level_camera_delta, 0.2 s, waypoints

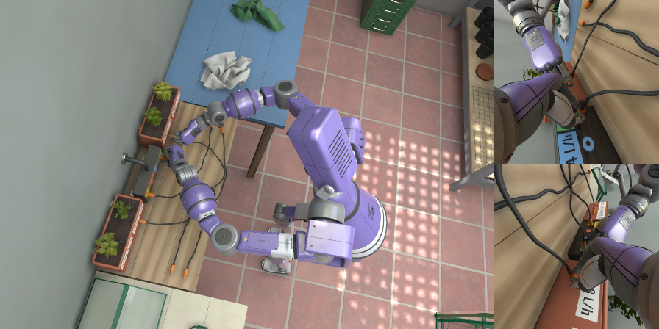R -111 1482 717, -75 62 24, -30 0 -95, 3, tips 15 33 125, 16 58 126, 7 44 65, -10 42 58. L -145 1481 617, -68 72 15, -22 0 -98, 3, tips 16 -32 123, 17 -55 125, 6 -45 63, -10 -43 56. Base. Camera 1541, 12 92 38, 99 -13 0

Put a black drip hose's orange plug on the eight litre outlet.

R499501500500500500497t501505499i501494498m500500502r500499502 L495501499500499501497t503473489i504525488r500500500 B500500500
